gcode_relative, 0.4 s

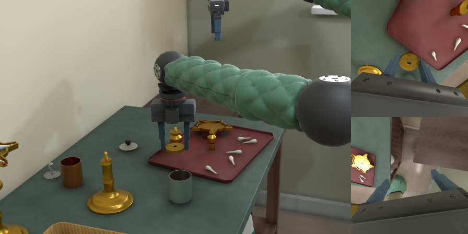R 665 -496 1079, 0 0 -100, 0 -100 0, 110. L 830 44 907, 0 0 -100, -99 13 0, 51. Camera 839 1219 1457, -1 -93 -37, -100 3 -4

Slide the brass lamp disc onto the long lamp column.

T1 G91 G1 X0.4 Y-0.3 Z-0.4
T2 G91 G1 X77.9 Y63.2 Z49.1 A-0.3 B0.0 C27.4 S41.0
